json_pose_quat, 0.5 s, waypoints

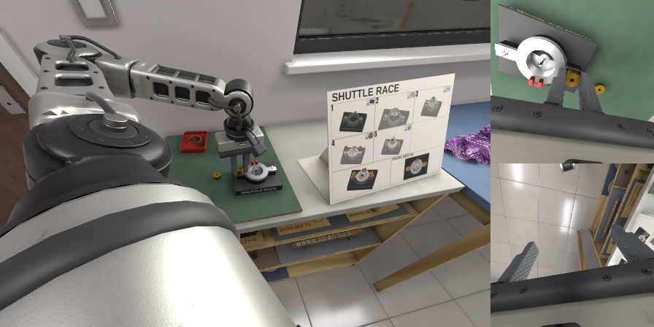R 318 -125 372, 0 0 -100, 0 100 0, 110. L 284 372 71, 0 0 -100, -95 32 0, 20. Base. Head 55 45. Camera 87 67 450, 41 58 -70, 82 -57 0
{"right": {"position": [0.318, -0.125, 0.372], "rotation": [0.000, 0.000, 1.000, 0.001], "gripper": 0.110}, "left": {"position": [0.284, 0.372, 0.071], "rotation": [0.001, -0.585, 0.811, 0.001], "gripper": 0.020}, "base": [0.000, 0.000, 0.000], "head": [0.958, 0.779]}

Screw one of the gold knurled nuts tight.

{"left": {"position": [0.284, 0.372, 0.072], "rotation": [0.002, -0.060, 0.998, 0.000], "gripper": 0.000}, "base": [0.000, 0.000, -0.001]}
